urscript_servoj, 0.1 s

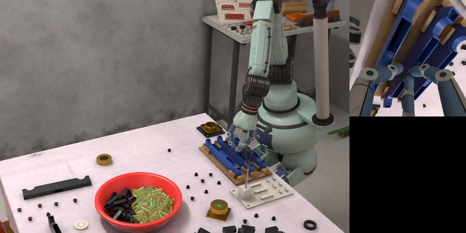R joints -41 8 122 -33 34 69, 349 250 57, 25 0 -97, 97 -4 25, 12, tips 0 -18 146, 10 8 143, -9 8 143. Torso joints 85. Base. Camera 1342 1534 1068, -43 -76 -48, -87 48 1
servoj([-0.7222, 0.1460, 2.1232, -0.5796, 0.5875, 1.2028])
rq_move(233)
set_thumb([0.000, -0.018, 0.146])
set_index([0.010, 0.008, 0.143])
set_middle([-0.009, 0.008, 0.143])
set_torso([0.085])
set_base([0.000, 0.000, 0.0000])

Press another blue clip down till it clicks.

servoj([-0.7131, 0.1788, 2.1223, -0.5838, 0.5709, 1.2048])
rq_move(182)
set_thumb([0.000, -0.018, 0.147])
set_index([0.032, 0.010, 0.152])
set_middle([-0.032, 0.011, 0.152])
